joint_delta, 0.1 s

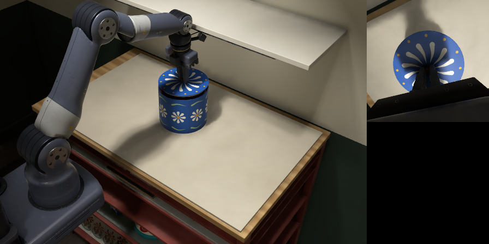R joints 4 42 62 0 69 0, 624 -37 197, 10 0 -99, -7 -100 0, 13. Torso joints 540. Base. Camera -368 -825 1038, 60 48 -64, 62 -78 0

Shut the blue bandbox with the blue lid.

R500500504500495500494 B500500500
